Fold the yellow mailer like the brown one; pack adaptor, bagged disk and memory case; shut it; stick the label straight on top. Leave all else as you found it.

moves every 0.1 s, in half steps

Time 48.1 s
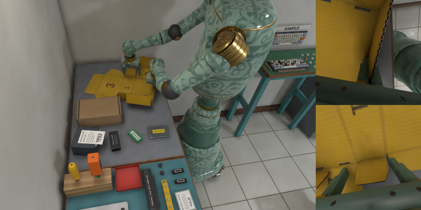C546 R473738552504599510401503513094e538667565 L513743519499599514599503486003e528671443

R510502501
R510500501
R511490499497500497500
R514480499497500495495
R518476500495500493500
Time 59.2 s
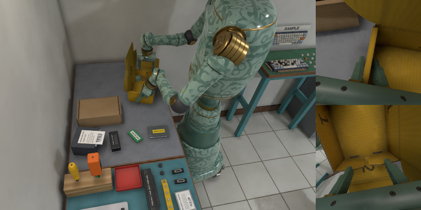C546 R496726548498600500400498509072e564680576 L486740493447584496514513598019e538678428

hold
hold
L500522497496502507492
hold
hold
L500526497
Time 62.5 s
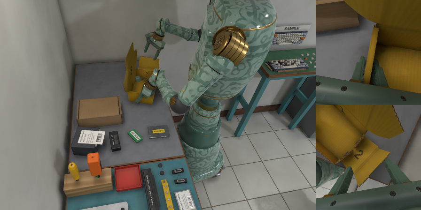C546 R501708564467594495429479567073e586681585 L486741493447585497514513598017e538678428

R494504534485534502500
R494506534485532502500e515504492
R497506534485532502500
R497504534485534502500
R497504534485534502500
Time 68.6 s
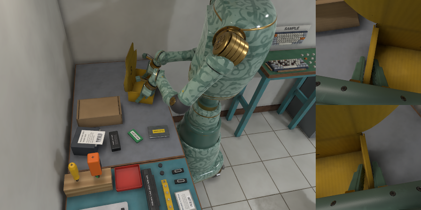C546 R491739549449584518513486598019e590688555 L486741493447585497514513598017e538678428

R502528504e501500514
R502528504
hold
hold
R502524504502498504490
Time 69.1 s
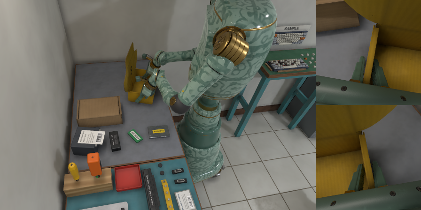C546 R492740549450584519514486598020e590688556 L486741493447585497514513598017e538678428

hold
hold
R502524501503498505492
hold
hold
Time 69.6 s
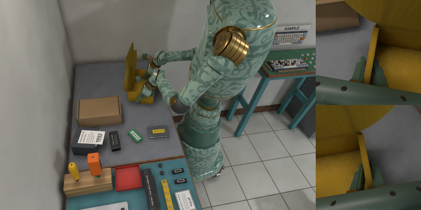C546 R492740549450585518514487598016e590688556 L486741493447585497514513598017e538678428

R502528501
R502530501
hold
R502532501506500505508
hold
R502528501503500505510
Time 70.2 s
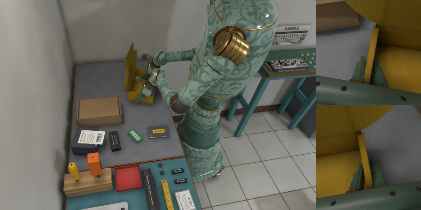C546 R492741549450585518513487598017e590688556 L486741493447585497514513598017e538678428

R502526501503500505503
hold
hold
hold
hold
R499504502502502501510 L497500500498498499513
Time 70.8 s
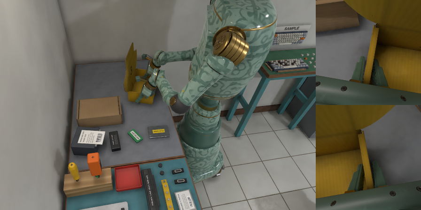C546 R492741549451585518512486598020e589688556 L486741493447585497514513598017e538678428

R497482503500502494509 L496486502498496493512
R495450503497502500500 L495454503501496496500e491494498
R496424499495502503500 L499428504505498497500
R500414497488502495500 L502414504511500491500
R498412499482502487500e467496471 L499412502513498482500
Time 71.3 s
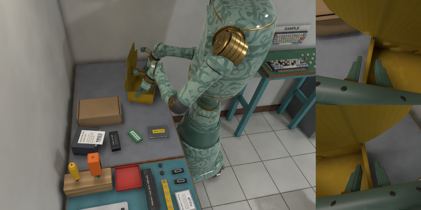C546 R492728549456589514513491599029e588688550 L486728494453588499513508599029e536677426

R496422505488502489500e465496480 L497422495509498487500
R500438516e477498496 L499438486502500494500
R510462538501500498500e496500517 L507464456
R520486560504500498503e511502533 L515490422
R522498567507500498500 L516506408496510499500
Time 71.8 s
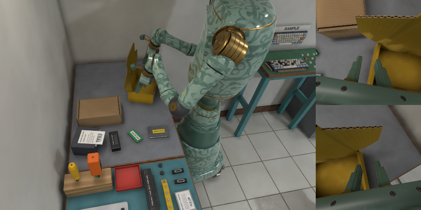C546 R493714556460591510513495599030e584688552 L487715485459591502513503599029e537676417

R521498561507500498500 L515506410491522498500e509474404
R518498550507500498500 L513504416490530496500e504464408
R514498539506500500500 L510504421488534495506e504458416
R508498521 L506504423486536495500
R503500508 L499502422486536495506
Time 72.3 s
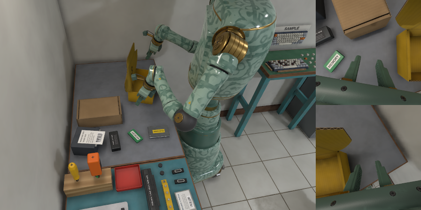C546 R497713568461591515513490599032e588688558 L490716463463593504540512591035e540667394

L488502423486536495500
L477500426487536497506
L471500427488536495500
L467498429487536494506
L465498430486536495500
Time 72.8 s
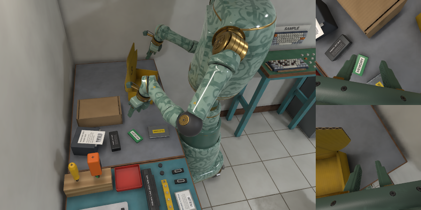C546 R497713568461591515513490599032e588688558 L484716443468595504568519571053e540654380

L464498432487536497507
L465498430487536497500
L465496430486536495503
L465500430486536495500
L464508434487536497500
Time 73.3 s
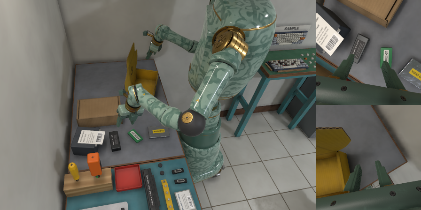C546 R497714568461591515513490599032e588688558 L475716424473596502587523542063e540645374

L465528446489532498500
L469546460491524498500
L476556479494514498500
L482552493497504500500
L492530501
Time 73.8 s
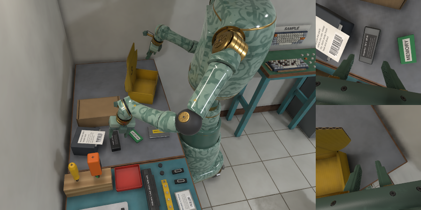C546 R497714568461591515513489599032e588688558 L467727415475597501594524524063e538648377

L500510500
hold
hold
hold
hold
R503498500
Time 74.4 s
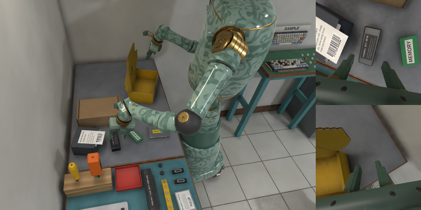C546 R497714568461591515513490599032e588688558 L467728415475597501594524525063e538649378

R504498498
hold
hold
hold
L496520499
L491542498500498500500
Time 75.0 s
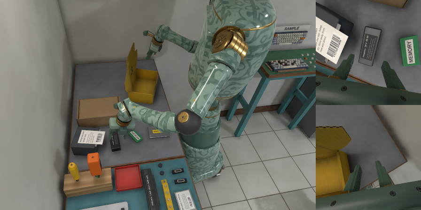C546 R498713568461591515513490599032e588688557 L467730415475597501594524525063e537650378

L490550499
L492546501
L492538501
L494526500
L497512500
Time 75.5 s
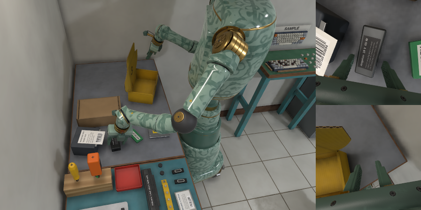C546 R498713568461591515513490599032e588688557 L464741415475597501594524525063e536656384

L500504500
hold
L500500500500500500470
hold
L500498500
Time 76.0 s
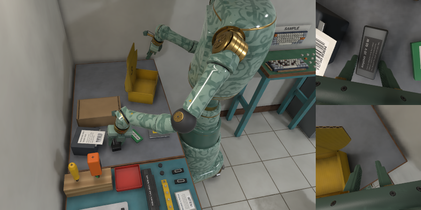C546 R498713568461591515513490599032e588688557 L464741415475597501594524526049e535656385

hold
L503498500
L506488500
L507472501
L510448501
L516434500
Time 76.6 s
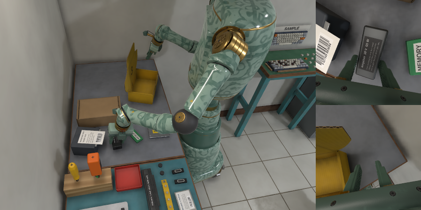C546 R498713568461591515513489599032e588688557 L466736415475597500594524525049e537653381

L513452501
hold
hold
hold
L508466499
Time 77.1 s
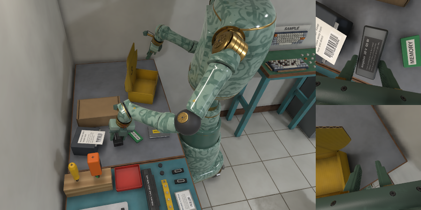C546 R498713568461591515513489599032e588688557 L467730415475597500594524525049e538650378

L519434503
L526420512500496500500
L532424528500490500500
L537446548500480500500
L539474568500470500500
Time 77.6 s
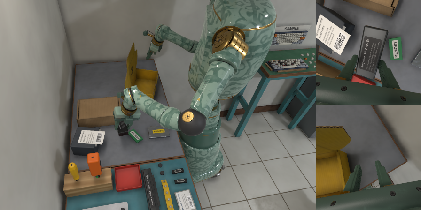C546 R498713568461591515513489599032e588688557 L474714421475597498591524532049e539644373

L541492581500464500500
L541496584500462500500
L540498582502462501500
L540498582503462500500
L540498582501462498500
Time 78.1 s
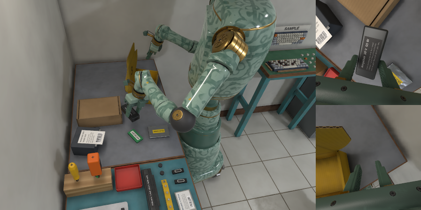C546 R498713568461591515513489599032e588688557 L485713442477597490575524561049e533653384

L540498582500462500500
L535500584500462500500
L529498586502462501500
L522498588500462500500
L516498591500464500500
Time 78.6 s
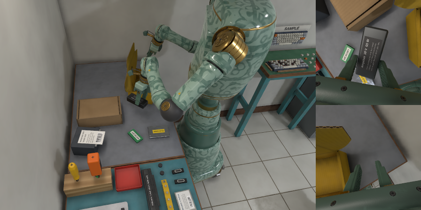C546 R498713568461591515513489599032e588688557 L493713464482597482550525583049e525662405

L512498590502464501500
L512498587502462501500
L513498588503462500500
L512498590503464500500
L512498593502474501500
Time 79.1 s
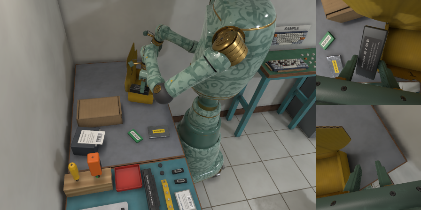C546 R498713568461591515513489599032e588688557 L496713488489597478519524595049e518663430

L513504591502486501500
L511530576
L508558558
L505580528502500501500
L503586508
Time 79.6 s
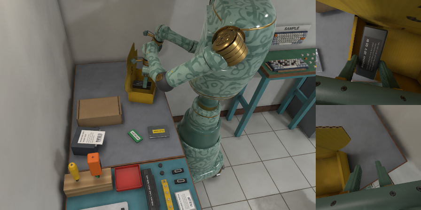C546 R498713568461591515513490599032e588688557 L498724506490597477512524596049e522665449

L501580498
L500566497
L498548499
L500534497500502500510
L500518497500500500508
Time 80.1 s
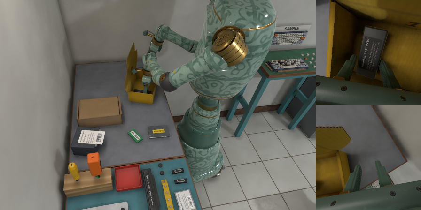C546 R498713568461591515513490599032e588688557 L498739506490597477513524596059e526668452

hold
hold
hold
hold
L500466500
L501432498
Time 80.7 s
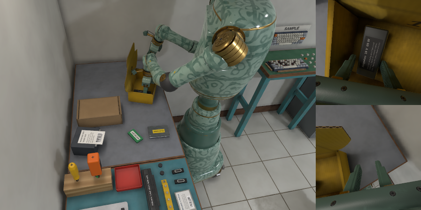C546 R498714568461591515513490599032e588688557 L498738506490597477512524596057e526668451

L501408496
L505404486503496500500e476488466
L513420455506492500500e477494435
L522446423507490501510
L529472403508490499500
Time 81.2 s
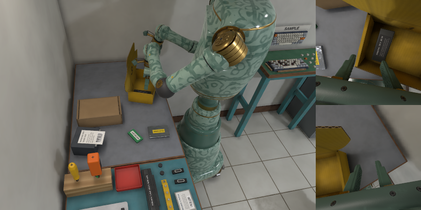C546 R498714568461591515513490599032e588688557 L500717497490598481508520598058e521667437

L533490396508488499519
L535498393508488499500
L534498391507488498510e540498381
L534498391507488498500
L534498391508488499510
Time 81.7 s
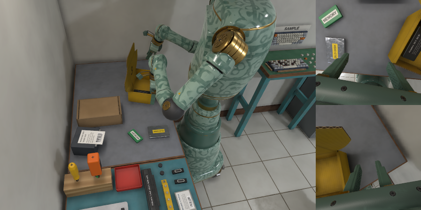C546 R498713568461591515513490599032e588688557 L509715470492599489498511599087e530666405

L534500394508488499500
R500498500 L533500396508488499505
L531510397508488499500
L529524406508490499500
L520550435507492498500
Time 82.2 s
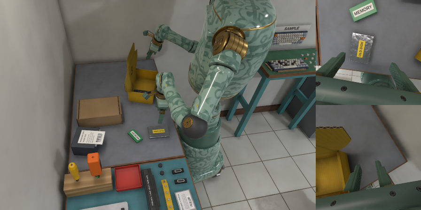C546 R498713568461591515513490599032e588688557 L517718443493600497487502599102e547655377

L510570464506494500500
L505570486
L503556497
L502530501
hold
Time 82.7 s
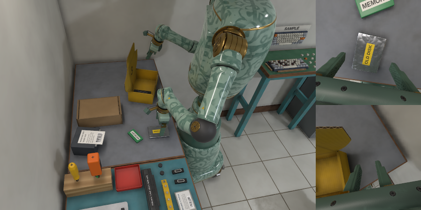C546 R498713568461591515513490599032e588688557 L519733438493600499485500599102e552657376

L500500500
hold
L500502500
L500518503
L500534506
L502542504
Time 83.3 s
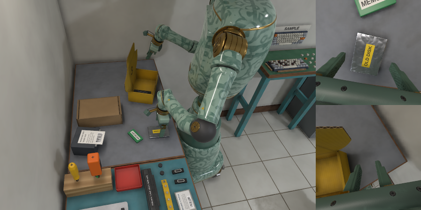C546 R498713568461591515513490599032e588688557 L519737439493600499485500599102e553659377

L502540504
L502532501
L502524501
L500512500
hold
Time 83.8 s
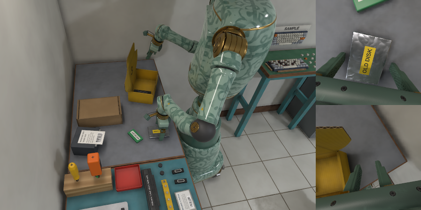C546 R498713568461591515513490599032e588688557 L519745439493600499485500599102e554662380

L500498500
L500498500500500500496
hold
L500500500500500500496
hold
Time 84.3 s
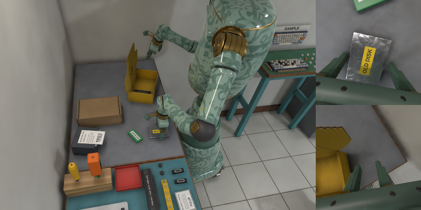C546 R498713568461591515513490599032e588688557 L519744439493600499485500599094e554662380

L500498500500500500496
hold
L500498500500500500496
hold
L500500500500500500496
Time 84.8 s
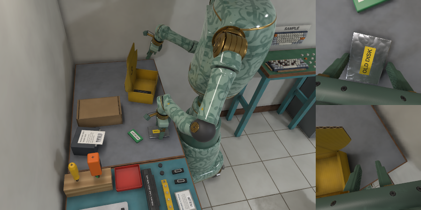C546 R498713568461591515513490599032e588688557 L519744439493600499485500599086e554662380

hold
L502500501500500500496
hold
L502500501500500500496
hold
L500498500
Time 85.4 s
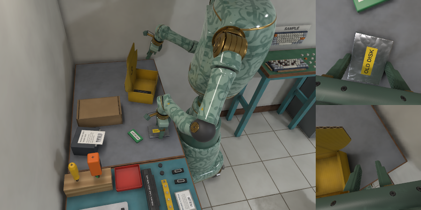C546 R498713568461591515513490599032e588688557 L519744439493600499485500599078e554662380

L500488500
L500474500
L500450500
L500436500
L500456500
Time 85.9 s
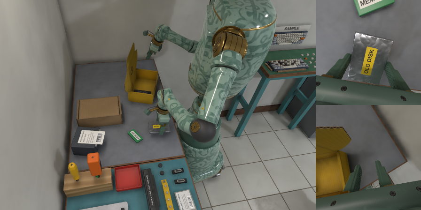C546 R498713568461591515513490599032e588688557 L519734439493600499485500599077e553659377

L500484500
hold
hold
L500466500
L500434503
L497418519500502500500
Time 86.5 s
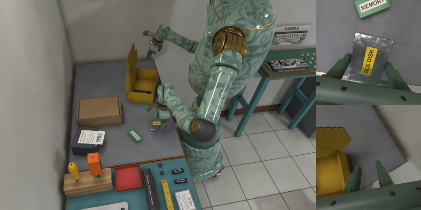C546 R498713568461591515513489599032e588688557 L519726439493600499485500599077e551656375

L490422542500506500500
L481446571500508500500
L475476592500510500500
L473494604500510500500
L473498607500510500500
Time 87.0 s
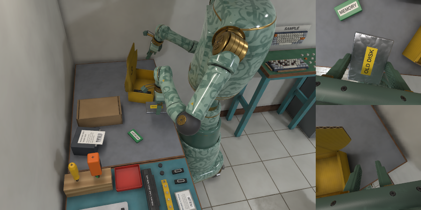C546 R498713568461591515513489599032e588688557 L514715458493600499492500600077e539663389

L475498605500512500500
L475498605500512500500
L475498605502510501500
L473498604502510501500
L474498602502512501500
